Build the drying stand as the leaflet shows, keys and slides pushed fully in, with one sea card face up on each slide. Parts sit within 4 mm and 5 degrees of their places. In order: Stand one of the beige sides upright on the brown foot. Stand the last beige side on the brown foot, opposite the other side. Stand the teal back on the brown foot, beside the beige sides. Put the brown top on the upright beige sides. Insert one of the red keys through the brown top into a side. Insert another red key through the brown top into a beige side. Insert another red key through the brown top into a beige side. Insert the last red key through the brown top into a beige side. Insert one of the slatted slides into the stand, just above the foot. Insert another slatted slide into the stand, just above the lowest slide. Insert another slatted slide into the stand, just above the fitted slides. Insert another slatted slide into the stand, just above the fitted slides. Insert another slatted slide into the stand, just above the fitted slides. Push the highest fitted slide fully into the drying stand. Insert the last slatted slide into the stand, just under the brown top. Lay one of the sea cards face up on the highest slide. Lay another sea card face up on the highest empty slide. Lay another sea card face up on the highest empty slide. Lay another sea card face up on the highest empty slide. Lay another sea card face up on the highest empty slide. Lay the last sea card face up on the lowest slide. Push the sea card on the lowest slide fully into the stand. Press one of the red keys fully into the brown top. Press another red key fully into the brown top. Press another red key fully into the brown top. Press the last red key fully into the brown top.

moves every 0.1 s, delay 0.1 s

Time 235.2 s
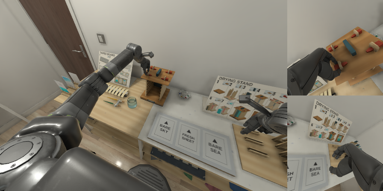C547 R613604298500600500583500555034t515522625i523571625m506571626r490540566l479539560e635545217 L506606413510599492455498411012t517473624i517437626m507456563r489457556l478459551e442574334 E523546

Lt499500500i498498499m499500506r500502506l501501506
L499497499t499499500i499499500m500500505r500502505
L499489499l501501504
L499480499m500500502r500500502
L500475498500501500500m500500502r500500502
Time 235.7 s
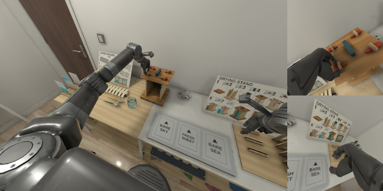C547 R614604298500600500583500555034t515522625i523571625m506571626r490540566l479539560e635545217 L506603413510599492455498411015t515475624i515432626m507457573r490460564l479461558e443573335 E523546

L500477496l500500501e500488502
L501485490502504500500e493494501
L503492482504507500500
R499499499 L505501470506512501500
L506506458508515501500
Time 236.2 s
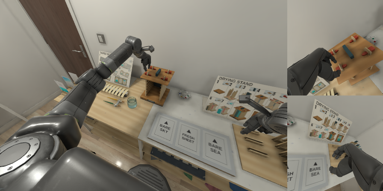C547 R613604298500600500583500555034t515522625i523571625m506571626r490540566l479539560e635545217 L507596409510599495450500413015t515474624i516432626m507457574r490460566l478461560e439571335 E523546

L505513450509517501500
L505516445509518501500
L505517446509517501500
L505515450508516501500
L505511461506513501500
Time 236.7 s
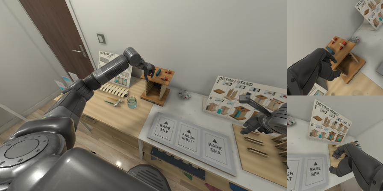C547 R614604298500600500583500555034t515522625i523571625m506571626r490540566l479539560e635545217 L511602385508599508427511432015t515474624i516432626m507457574r490460566l478461560e424580328 E523546

L504506472504509501500
L502503485502505500500
hold
hold
L499498499500500500500
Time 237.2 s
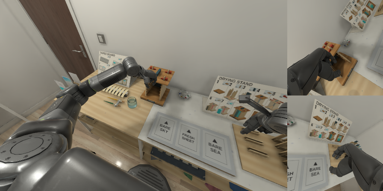C547 R614604298500600500583500555034t515522625i523571625m506571626r490540566l479539560e635545217 L512606373508599514419515444015t515474624i516432626m507457574r490460566l478461560e418583325 E523546

hold
B500499499
B501493493
L500499499 B502481483
B503467470
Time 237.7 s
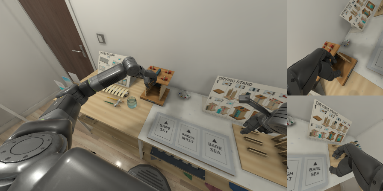C547 R614604298500600500583500555034t515522625i523571625m506571626r490540566l479539560e636545217 L513606373508599514419515444015t515474624i516432626m507457574r490460566l478461560e419583325 E523546

B504455460
B504448452
B504445450
B504445450
B504450455
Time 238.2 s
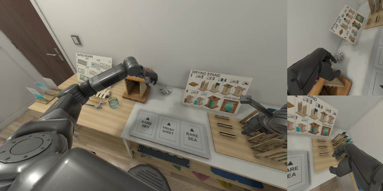C547 R614605297499600500583500555034t515522625i523571625m506571626r490540566l479539560e637545214 L512606373508599514418515444015t515474624i516432626m507457574r490460566l478461560e422583326 E523546

L496499500 B503460463
B502471473
B501486486
B502492492
B506486486
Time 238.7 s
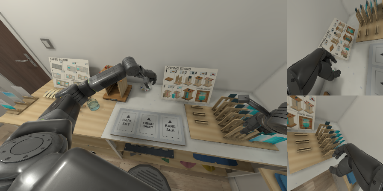C546 R612605298499600501583500555034t515522625i523571625m506571626r490540566l479539560e633545219 L511605374507599515418515444015t515474624i516432626m507457574r490460566l478461560e416583326 E523546

B511471472
B515458459
B518449451
B520445447
B519446448
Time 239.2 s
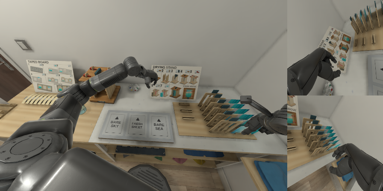C547 R615605297500600500583500555034t515522625i523571625m506571626r490540566l479539560e639545213 L514605373508599514418515444015t515474624i516432626m507457574r490460566l478461560e426583327 E523546

B517452454
B514461463
B509474474
B504488487
B505492491
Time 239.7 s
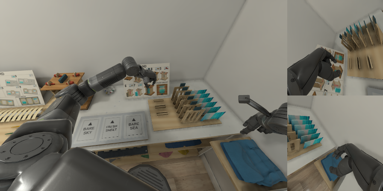C547 R612604298499600500583500555034t515522625i523571625m506571626r490540566l479539560e633545217 L511606373508599514418514444015t515474624i516432626m507457574r490460566l478461560e416583325 E523546

B512485482
B521472467
B528460455
B532453449
B534450446
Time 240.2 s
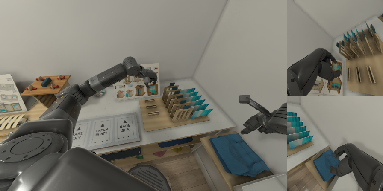C547 R615603298501600500583499555034t515522625i523571625m506571626r490540566l479539560e639545217 L514605374509599514419516444015t515474624i516432626m507457574r490460566l478461560e423583326 E523546

B533452447
B528460454
B521470465
B512483480
hold
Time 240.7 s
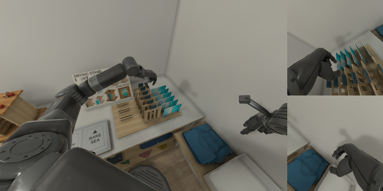C547 R612605297499600500583501555034t515522625i523571625m506571626r490540566l479539560e633545216 L511606373507599514418514444015t515474624i516432626m507457574r490460566l478461560e415583324 E523546

hold
hold
hold
hold
hold
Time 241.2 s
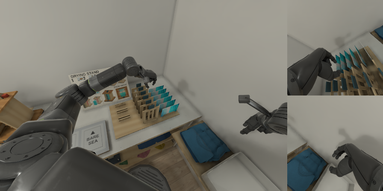C547 R614604298500600500583500555034t515522625i523571625m506571626r490540566l479539560e637545217 L513605374508599514419515444015t515474624i516432626m507457574r490460566l478461560e420583325 E523546

hold
hold
hold
hold
hold
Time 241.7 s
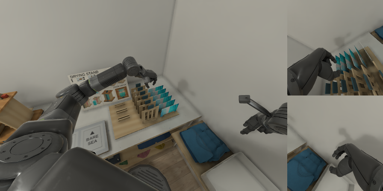C547 R614604298500600500583500555034t515522625i523571625m506571626r490540566l479539560e635545217 L512606373508599514419515444015t515474624i516432626m507457574r490460566l478461560e419583325 E523546

hold
hold
hold
hold
hold
Lt500504501i500495501m499500504
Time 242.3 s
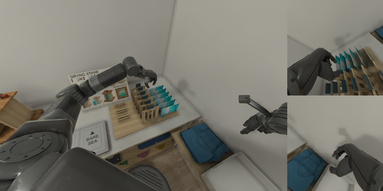C547 R614604298500600500583500555034t515522625i523571625m506571626r490540566l479539560e635545217 L512606373508599514419515444015t515474624i516432626m507457574r490460566l478461560e419583325 E523546

Lt500515502i501483502m499495522
Lt500528501i505471500m498472543
Lt500530499i504472498m497449545
Lt500525497i506478497m498446529
Li505489498m503464508
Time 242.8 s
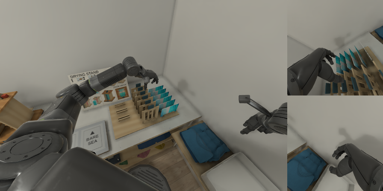C547 R614604298500600500583500555034t515522625i523571625m506571626r490540566l479539560e635545217 L512606374508599514419515444076t515503625i519402626m503422622r490460566l478461560e419583325 E523546

Lm503481500
hold
hold
hold
L499499495501503500500t500493502i500503501m500503500
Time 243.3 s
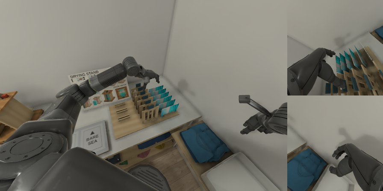C547 R614604298500600500583500555034t515522625i523571625m506571626r490540566l479539560e635545217 L512606374508599514419515444096t515512623i524394624m506394625r490460566l478461560e419583325 E523546

L499500490503506500500t500487501i500508501m500509500
L498502485505511500500t500484501i500511501m500512500
L497503480506514500500t500488500i500512500m500512500
L496504478506517500500t500490500i500511500m500512500
L497504478506518500500t500488500i500511500m500512500
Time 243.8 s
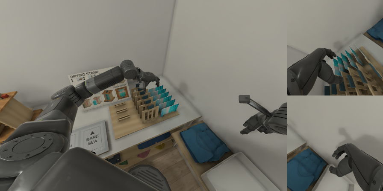C547 R614604298500600500583500555034t515522625i523571625m506571626r490540566l479539560e635545217 L512607367511597520410518460073t515496624i524408626m506407625r490460566l478461560e415584323 E523546

L498504480506519501500t500487500i500511500m500512500
L498503480506519501500t500489500i500511500m500512500
L498503482506519500500t500490500i500512500m500512500
L498503482506519500500t500499500i500505500m500505500
L498502484506519500500t500496499i500503499m500502499r500500499l501500499
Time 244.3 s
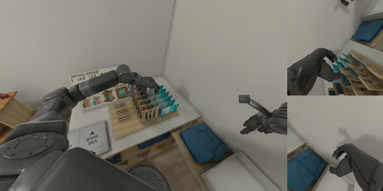C547 R614604298500600500583500555034t515522625i523571625m506571626r490540566l479539560e635545217 L512609358518595526402520494039t515480625i524425626m506426625r490460566l478461560e408583320 E523546

L498501485506519501500t500501500i500503500m500502500r501500500l501500500
L498501486506519501500t500497500i500505500m500505500
L498501487506519501500t500497500r500500501
L498501488505519500500t500495500i500502500m500501500r499500500
L498501489505519500500t501489498i499504499m500504499r499500497l500499498
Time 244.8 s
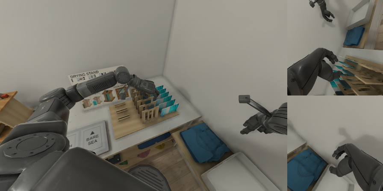C547 R614604298500600500583500555034t515522625i523571625m506571626r490540566l479539560e635545217 L511610350527592529407517532031t515476624i524430625m506430625r490460566l479461560e406583318 E523546

L498501490506519500500t500499500i500501500m500501500r500501500l500499500
L498500490506519501500r500500501
L498500491506519501500i500498501m500499501l500500501
L498500492505519500500i500499500
L498500493505519500500m500499500
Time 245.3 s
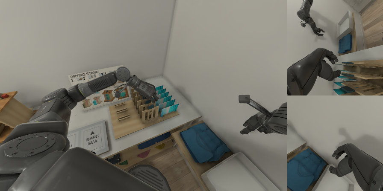C547 R614604298500600500583500555034t515522625i523571625m506571626r490540566l479539560e635545217 L511610345536589528423511563029t515475624i523431626m506431626r490460566l479460559e408584319 E523546

L498500494505519501500
L498500494506519501500
L498500494505519501500
L499500494505518500500
L499500495504516500500e509498506
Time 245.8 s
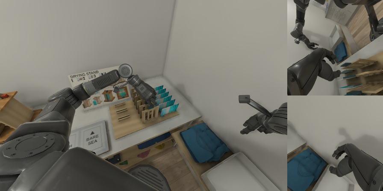C547 R614604298500600500583500555034t515522625i523571625m506571626r490540566l479539560e635545217 L510611342544587522449504586029t515475624i524431625m506431625r490460566l478460559e413585321 E523546

L499501496503513501500
L499500497502509501500
L499499498502505500500
L499499499
hold
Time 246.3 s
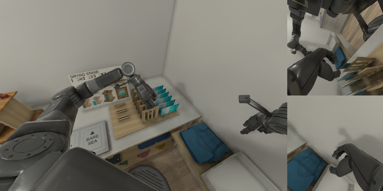C547 R614604298500600500583500555034t515522625i523571625m506571626r490540566l479539560e635545217 L510611341547586519461500592029t515475624i524431625m506431625r490460566l478460559e415585323 E523546

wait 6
L500500499
hold
hold
hold
L499504500500500501500t500495500i500505500m500505500
L499510500
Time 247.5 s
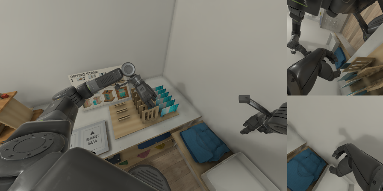C547 R614604298500600500583500555034t515522625i523571625m506571626r490540566l479539560e635545217 L510612342546587519461500592028t515474624i524432625m506431625r490460566l478460559e415585323 E523546

L499518499i500505500m500505500
L499521499t500496500i500505500m500505500
L499518499t500497500i500505500m500505500
L499512499t500497500i500505500m500505500
L499506499t500496500i500505500m500505500
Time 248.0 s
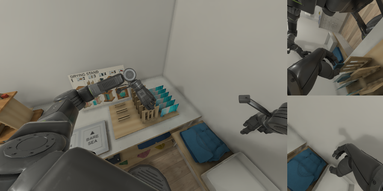C547 R614604298500600500583500555034t515522625i523571625m506571626r490540566l479539560e635545217 L510621342546587519461500592013t515468624i524440625m506440625r490460566l478460559e415588321 E523546

Lt500496500i500505500m500505500
L500499499t500496500i500505500m500505500
Lt500496500i500506500m500505500
Lt500496500i500505500m500505500
Lt500497499i500502499m500501499
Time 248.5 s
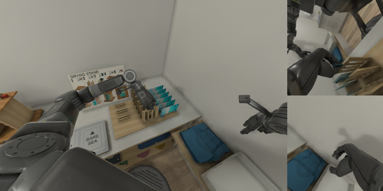C547 R614604298500600500583500555034t515522625i523571625m506571626r490540566l479539560e635545217 L510622341546587519461500592003t515464625i524447626m506446626r490460566l478460559e415589321 E523546

Lt501489496i498505497m500504497r500500498l501500498
Lt502481492i498508496m500507495r500500497
Lt502479492i497510496m499509495l501500497
Lm499509495r500500497
Lr500500497l500500498
Li498511495l500500498
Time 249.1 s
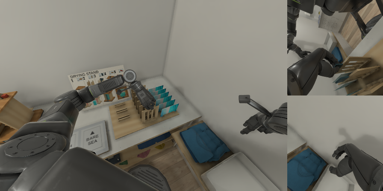C547 R614604298500600500583500555034t515522625i523571625m506571626r490540566l479539560e635545217 L510622341546587519461500592000t515461624i523447625m506447625r490460563l479460556e415589321 E523546

L499497499r500500497l500500498
L499489499
L499479499r500499497l500499498
L498470499
L496465497
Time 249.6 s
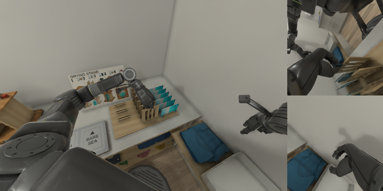C547 R614604298500600500583500555034t515522625i523571625m506571626r490540566l479539560e635545217 L510616341546587519461500592000t515462624i524447625m506447625r490460559l478460553e415586322 E523546

L490467494499501500500i497510496m499509496r500499498l500499498e494485503
L483472490499502500500e487485499
L472474485498504501500
L463472481498505502500r500499499
L456478481499506505500
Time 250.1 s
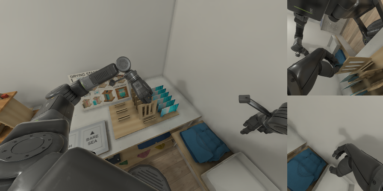C547 R614604298500600500583500555034t515522625i523571625m506571626r490540566l479539560e635545217 L504603338546587517464501593000t515462624i523447625m506447625r490459557l478458551e410580322 E523546

L452489483501508508500
L456504493505509511500
L461516504509509513500
L468519514513507511500
L472515518516505508500
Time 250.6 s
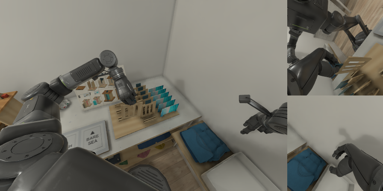C547 R614604298500600500583500555034t515522625i523571625m506571626r490540566l479539560e636545218 L482600333535592517477491597000t515462624i523447625m506447625r490458556l478458551e399574316 E523546

L476510514518501502500
L480509507520498497500
L484511500519497495500
L487512495517496494500
L492511494512496494500
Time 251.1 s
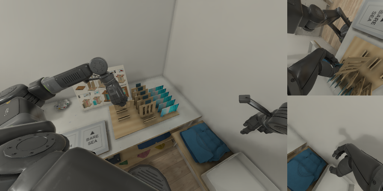C547 R614604298500600500583500555034t515522625i523571625m506571626r490540566l479539560e636545217 L470607339533582547477458588000t515462624i523447625m506447625r490458556l478458551e384565301 E523546

L495508495508497496500
L498505497504499498500
L500502499502500499500
hold
hold
